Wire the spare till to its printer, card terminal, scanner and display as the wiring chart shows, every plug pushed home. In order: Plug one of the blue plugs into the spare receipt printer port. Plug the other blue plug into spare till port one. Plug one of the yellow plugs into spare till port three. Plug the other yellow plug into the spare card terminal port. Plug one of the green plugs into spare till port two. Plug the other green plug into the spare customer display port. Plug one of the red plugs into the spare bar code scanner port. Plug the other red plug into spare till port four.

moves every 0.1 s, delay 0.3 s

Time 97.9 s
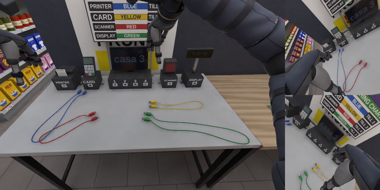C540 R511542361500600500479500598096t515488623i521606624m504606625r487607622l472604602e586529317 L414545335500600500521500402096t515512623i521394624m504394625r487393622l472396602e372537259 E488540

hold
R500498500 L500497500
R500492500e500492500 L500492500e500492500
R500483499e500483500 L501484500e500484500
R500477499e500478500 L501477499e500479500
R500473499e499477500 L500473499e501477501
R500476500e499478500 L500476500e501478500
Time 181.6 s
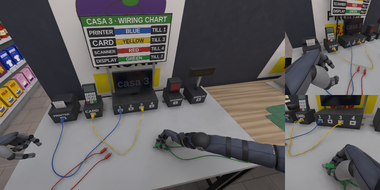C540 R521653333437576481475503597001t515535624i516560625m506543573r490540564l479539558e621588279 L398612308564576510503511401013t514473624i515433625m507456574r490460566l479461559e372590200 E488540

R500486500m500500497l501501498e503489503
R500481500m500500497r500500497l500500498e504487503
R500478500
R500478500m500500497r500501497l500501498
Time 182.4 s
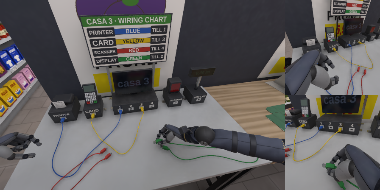C540 R521640333437576481475503597001t516535624i516560625m507544566r490541558l479540553e624580280 L398612308564576510503511401013t514473624i515433625m507456574r490460566l479461559e372590200 E488540

hold
hold
R499495501497502502500
R498489502494504503500
R498489504491507504500
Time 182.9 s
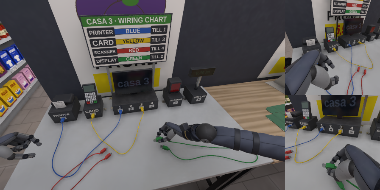C540 R521638333437576481475503597002t516535624i516560625m507545564r490542557l478541552e624579280 L398612308564576510503511401013t514473624i515433625m507456574r490460566l479461559e372590200 E488540

R497492505489510506500
R495494506487511507500
R494495507487511507500
R493495508487511506500
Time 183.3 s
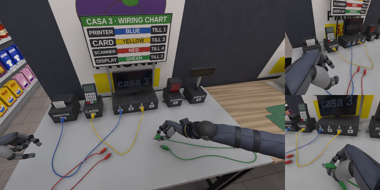C540 R520634335432570479482512598002t516535624i516560625m507545564r490542557l478541552e624579280 L398612308564576510503511401013t514473624i515433625m507456574r490460566l479461559e372590200 E488540

R492497508487511506500
R491498510487511507500
R490498510487511507500
R490499511487512506500
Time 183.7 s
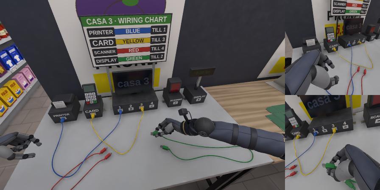C540 R517632338421558479497531595002t516535624i516560625m507545564r490542557l478541552e622582282 L398612308564576510503511401013t514473624i515433625m507456574r490460566l479461559e372590200 E488540

R490500512487512506500
R488501512488511507500
R488502512488511507500
R488502513487512506500
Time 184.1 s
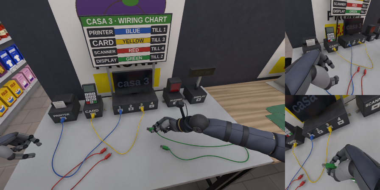C540 R512631343412545483509550586002t516535624i516560625m507545564r490542557l478541552e618587285 L398612308564576510503511401013t514473624i515433625m507456574r490460566l479461559e372590200 E488540

R487502513487512506500
R487503513488512507500
R487504514488512507500
R487505514487512506500
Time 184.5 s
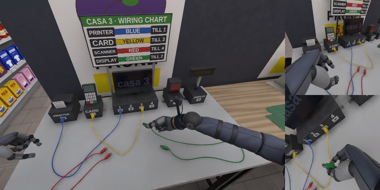C540 R506631349406533492517567572002t516535624i516560625m507545564r490542557l478541552e612593289 L398612308564576510503511401013t514473624i515433625m507456574r490460566l479461559e372590200 E488540

R487505514488511507500
R487506514488511507500
R487507514487512507500
R487506514488512507500
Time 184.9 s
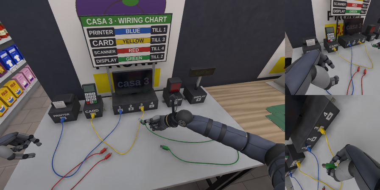C540 R500632355403522504521581554002t516535624i516560625m507545564r490542557l478541552e605600291 L398612308564576510503511401013t514473624i515433625m507456574r490460566l479461559e372590200 E488540

R488507514488512507500
R488508514488512507500
R489508513488512507500
R489508513488512507500
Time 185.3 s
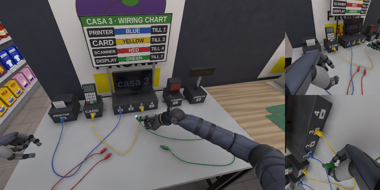C540 R495635362402514516519591537002t516535624i516560625m507545564r490542557l478541552e599604293 L398612308564576510503511401013t514473624i515433625m507456574r490460566l479461559e372590200 E488540

R490509513488512507500
R491509513488511507500e484506505
R492509512488511507500
R493508511489510506500
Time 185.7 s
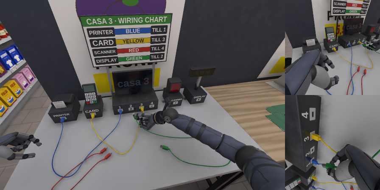C540 R490639369406507534512598513002t516535624i516560625m507545564r490542557l478541552e589610295 L398612308564576510503511401013t514473624i515433625m507456574r490460566l479461559e372590200 E488540

R495508509491508505500
R496509510495505503500
R496511511
R497507507
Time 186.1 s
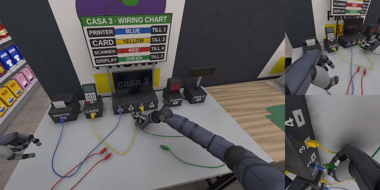C540 R487642375412505547503600494002t516535624i516560625m507545564r490542557l478541552e583612297 L398612308564576510503511401013t514473624i515433625m507456574r490460566l479461559e372590200 E488540

hold
hold
hold
hold
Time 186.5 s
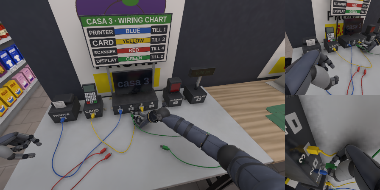C540 R485646379413505549501600491002t516535624i516560625m507545564r490542557l478541552e580613298 L398612308564576510503511401013t514473624i515433625m507456574r490460566l479461559e372590200 E488540

R499500504498502501500
R498500508496504501500
R498500509495504501500
R499500508495504501500
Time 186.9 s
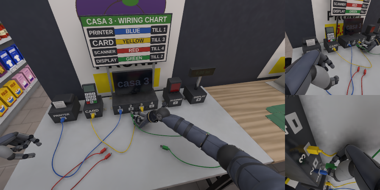C540 R485646379413505550501600491002t516535624i516560625m507545564r490542557l478541552e579613298 L398612308564576510503511401013t514473624i515433625m507456574r490460566l479461559e372590200 E488540

R499500507496503501500
R499500505497502501500
R499500503
R500500501
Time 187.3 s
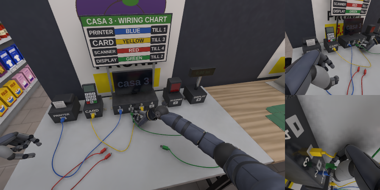C540 R485646383416507554498599484002t516535624i516560625m507545564r490542557l478541552e576612300 L398612308564576510503511401013t514473624i515433625m507456574r490460566l479461559e372590200 E488540

hold
hold
hold
hold
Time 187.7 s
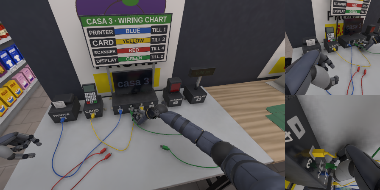C540 R484646384417508555497598482002t516535624i516560625m507545564r490542557l478541552e575612301 L398612308564576510503511401013t514473624i515433625m507456574r490460566l479461559e372590200 E488540

hold
R499500502
R499500503
R499500503
R499500503
R500499503
R500499502t501508498i501492498r499501499
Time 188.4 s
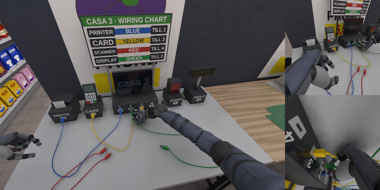C540 R484646385417508555497598482002t515536624i516560625m507545564r490542557l478541552e574612301 L398612308564576510503511401013t514473624i515433625m507456574r490460566l479461559e372590200 E488540

Rt501509497i501490497m500500499
Rt501511496i502488496
Rt502514496i503485495
R501499498t502515495i503483494
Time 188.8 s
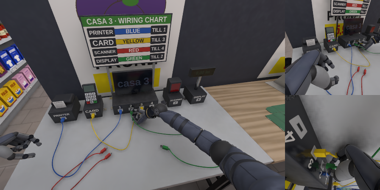C540 R484646385417508555497598482001t514536624i515561625m507545564r490542557l478541552e574612301 L398612308564576510503511401013t514473624i515433625m507456574r490460566l479461559e372590200 E488540

R501499496t503516495l500501499
R501500497500498498500t502514495i502485495r500501499
R501500499500496497500t501508497i501490497
R500499500500496498500t501507498i501492498
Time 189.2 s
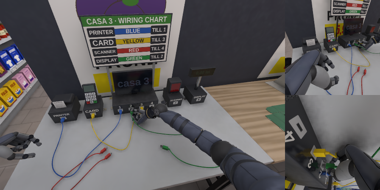C540 R484646384417508555497598482001t515537624i516560625m507545563r489543557l478541551e574612301 L398612308564576510503511401013t514473624i515433625m507456574r490460566l479461559e372590200 E488540

R500499501500497498500l500499501
hold
Rr500500501
hold
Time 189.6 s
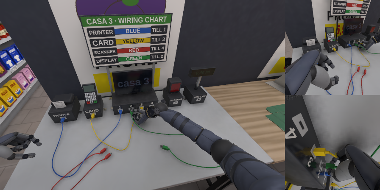C540 R484646384414511551502598482002t515536624i516560626m507545563r490543556l478542551e575610302 L398612308564576510503511401013t514473624i515433625m507456574r490460566l479461559e372590200 E488540

hold
R500500499501503500500
R500500498501505500500
R501500498501504499500
R501500499501503499500
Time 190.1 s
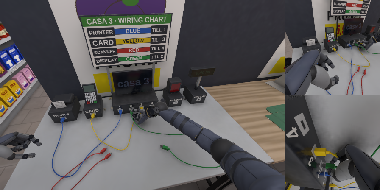C540 R484646384415511551502598482002t515536624i516560626m507545563r490543557l478541552e575610302 L398612308564576510503511401013t514473624i515433625m507456574r490460566l479461559e372590200 E488540

hold
hold
hold
R499499500
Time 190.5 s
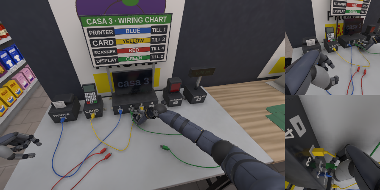C540 R485646384418511556502599484002t515536624i516560626m507545563r490543557l478541552e575611301 L398612308564576510503511401013t514473624i515433625m507456574r490460566l479461559e372590200 E488540

R498499501
R498499503
R499499503
R499500503
R499500504
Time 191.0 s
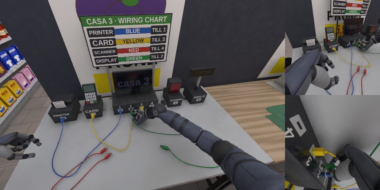C540 R484646384418511556502599484002t515536624i516560626m507545563r490543557l478541552e574611302 L398612308564576510503511401013t514473624i515433625m507456574r490460566l479461559e372590200 E488540

hold
hold
Rt501509497i502489497
Rt501511497i502488496r500500499
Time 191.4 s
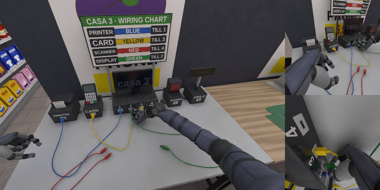C540 R484646385418511556502599483002t515536624i516561626m507545563r490543557l478541552e573611302 L398612308564576510503511401013t514473624i515433625m507456574r490460566l479461559e372590200 E488540

Rt501515495i502484494
R500499504t503523491i504476490l501500500
R499498508t503527488i505472487
R498497510t504527488
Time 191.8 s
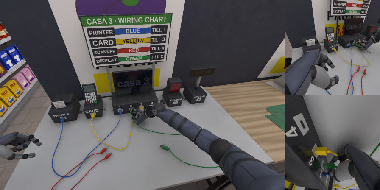C540 R484646385418511556502599483001t515536624i516560626m507545563r490543556l478541552e573611302 L398612308564576510503511401013t514473624i515433625m507456574r490460566l479461559e372590200 E488540

R498497511
R498497509l500501499
hold
hold
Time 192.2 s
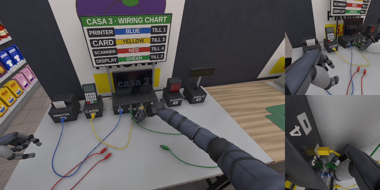C540 R483646387418512556503598483000t514538623i516561626m507545563r490543556l478541551e572610304 L398612308564576510503511401013t514473624i515433625m507456574r490460566l479461559e372590201 E488540

R499496509t506529486i506467484
R500496510t507532484i507464481
R500496511501501501500t507532483i507463480
R499495511t508532483
Rt508532483
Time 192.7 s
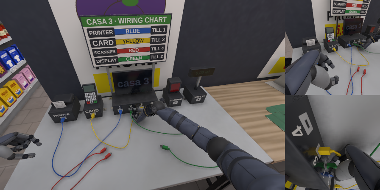C540 R483646388418512555503598483000t512539623i515561626m507545563r490543556l478542551e571610305 L398612308564576510503511401013t514473624i515433625m507456574r490460566l479461559e372590201 E488540

hold
hold
hold
R499499503
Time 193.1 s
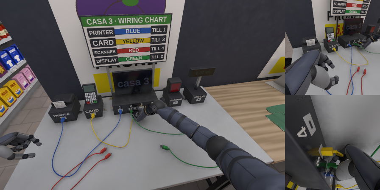C540 R484645389418512556502598482000t512541622i515562626m507545563r490543556l478542551e571609305 L398612308564576510503511401013t514473624i515433625m507456574r490460566l479461559e372590200 E488540

R500501500
R500501499
R500501498
R500501498
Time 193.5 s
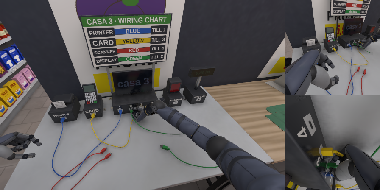C540 R484646389418512556502598483000t512540623i516562626m507545563r490543556l478542551e571610304 L398612308564576510503511401013t514473624i515433625m507456574r490460566l479461559e372590200 E488540

Rt506526488i506468485m500501499
Rt504519492i503475490r500501499
Rt504518493i504476491
Rt503516494i500479492r500500499
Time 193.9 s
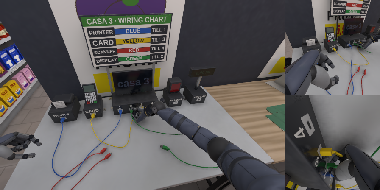C540 R484646388418511556502599483000t513540623i516561626m507545563r490543556l478542551e572610304 L398612308564576510503511401013t514473624i515433625m507456574r490460566l479461559e372590200 E488540

Rt502520492i492480491
Rt502524490i494476489
Rt505527488i499471486
Rt506529486i501468484r500500501
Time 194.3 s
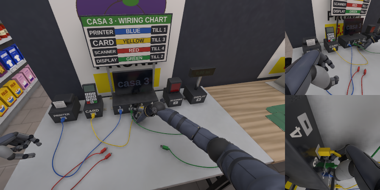C540 R484646388418511556502599483000t514538624i524560626m507546562r490544555l478542550e572610304 L398612308564576510503511401013t514473624i515433625m507456574r490460566l479461559e372590200 E488540

Rt508533483i506465481
Rt509535482i507463480
Rt508530485i505468483m500499502r500499501l501499501
Rt506513495i502484493m500497504r500498503l501497503
Rt505493500i499503499m500497507r500499505l501498507
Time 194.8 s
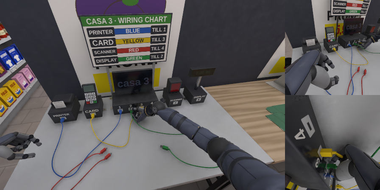C540 R484646388418511557502599483000t511538623i517560626m507546562r490543556l478542550e572610303 L398612308564576510503511401013t514473624i515433625m507456574r490460566l479461559e372590200 E488540

Rt504487501i498508500m500499506r500498508l501498507
Rt504487501i498509500m500500505
Ri498508500r500499504
Rt500497500i499503500m500500502r500500502l500500501
Rt499500500i500501500m500500502l500500501
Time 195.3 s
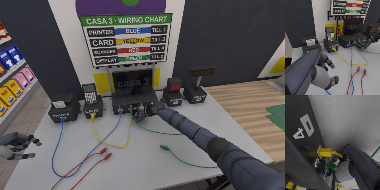C540 R484646388418511556502599483009t515530624i516565625m507543569r490541563l479539558e572610304 L398612308564576510503511401013t514473624i515433625m507456574r490460566l479461559e372590200 E488540

R503500500m500500502
R508500499t500501500m499500502
R514500499i500499500m499501502
R519501500
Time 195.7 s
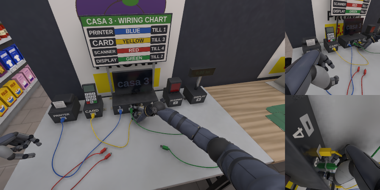C540 R484646388418511556502599483017t515524624i515569625m507543572r490540566l479539559e572610303 L398612308564576510503511401013t514473624i515433625m507456574r490460566l479461559e372590200 E488540

R516494497499500502500m500501501
R509484493497501504500
R503481492494503507500
R500483493491504512500i500499500
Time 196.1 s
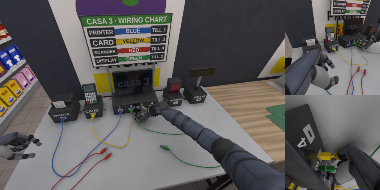C540 R490646388418511556501599483016t515525624i515569625m506543574r490540566l479539560e578610302 L398612308564576510503511401013t514473624i515433625m507456574r490460566l479461559e372590200 E488540

R499487493489504514500
R499490492488503514500
R499491492488503513500
R498490491487503513500
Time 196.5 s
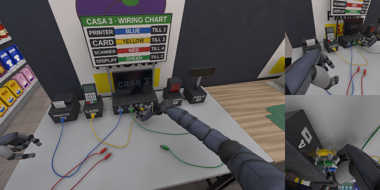C540 R492638385420506559487595473016t515525624i515569625m506543574r490540566l479539560e581610300 L398612308564576510503511401013t514473624i515433625m507456574r490460566l479461559e372590200 E488540

R497491490487503512500
R496491491486503512500
R496492491486503512500
R497493490486503512500
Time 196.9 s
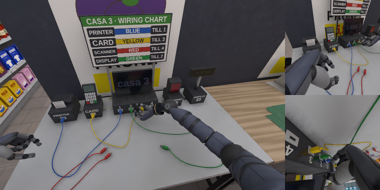C540 R491634381422502562469585458016t515525624i515569625m506543574r490540566l479539560e582612297 L398612308564576510503511401013t514473624i515433625m507456574r490460566l479461559e372590200 E488540

R496493489485502511500
R495493489485502511500
R495493490485502510500
R495494490485501510500
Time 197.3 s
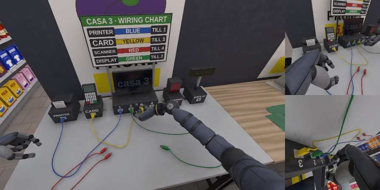C540 R489630377425502566451564442016t515525624i515569625m506543574r490540566l479539560e582614294 L398612308564576510503511401013t514473624i515433625m507456574r490460566l479461559e372590200 E488540

R495495489485501510500
R494495488484502509500
R494494489484502509500
R494495489484501509500
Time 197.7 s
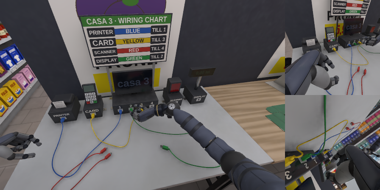C540 R487627372426506567441541431016t515525624i515569625m506543574r490540566l479539560e581617292 L398612308564576510503511401013t514473624i515433625m507456574r490460566l479461559e372590200 E488540

R494496489484501508500
R494496489483501508500
R494496489483501508500
R494497489484502508500e495507491
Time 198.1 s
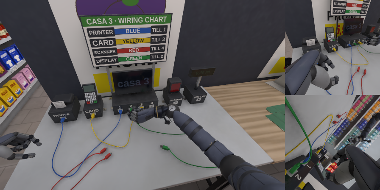C540 R485626368426512567435517426016t515525624i515569625m506543574r490540566l479539560e581618291 L398612308564576510503511401013t514473624i515433625m507456574r490460566l479461559e372590200 E488540

R493497489484502508500e495507491
R493497488483501507500e497506493
R494497489483501507500
R494497489483501507500
